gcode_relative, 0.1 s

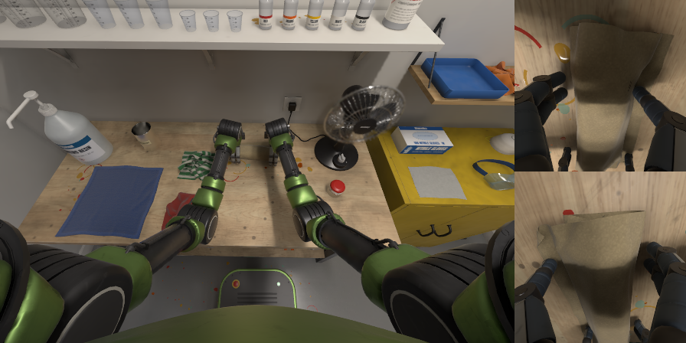R 685 -76 922, 0 0 -100, -100 6 0, 118, tips 0 -68 146, 12 67 147, -12 66 147. L 680 95 922, 0 -1 -100, 100 -5 0, 88, tips 0 53 146, 12 -52 146, -12 -51 147. Base. Head 0 58. Camera 104 0 1677, 53 0 -85, 0 -100 0

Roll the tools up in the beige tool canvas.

T1 G91 G1 X0.0 Y0.0 Z0.0 A0.0 B0.0 C0.0 S110.2
T1 M100 (thumb) 0.0 2.5 0.0
T1 M100 (index) 0.0 -1.9 0.0
T1 M100 (middle) 0.0 -2.2 0.0
T2 G91 G1 X0.0 Y0.0 Z0.0 A0.0 B0.0 C0.0 S81.0
T2 M100 (thumb) 0.0 -1.6 -0.5
T2 M100 (index) 0.0 2.6 0.1
T2 M100 (middle) 0.0 2.2 -0.5
